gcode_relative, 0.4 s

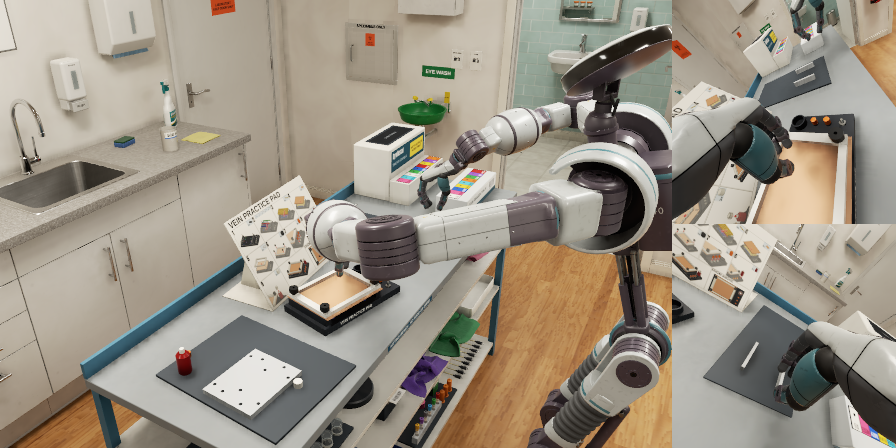R 598 -280 164, 0 1 -100, 100 -5 0, 24, tips 21 35 153, 30 80 155, 6 80 154. L 698 179 121, 3 -7 -100, -39 92 -7, 20, tips 21 -38 154, 34 -78 155, 9 -78 155. Base. Camera -115 1495 1023, 48 -76 -44, -85 -52 -3

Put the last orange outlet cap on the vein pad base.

T1 G91 G1 X0.0 Y0.0 Z0.0 A0.0 B0.0 C0.0 S24.9
T2 G91 G1 X39.5 Y82.0 Z6.6 A0.0 B-0.2 C8.9 S20.2
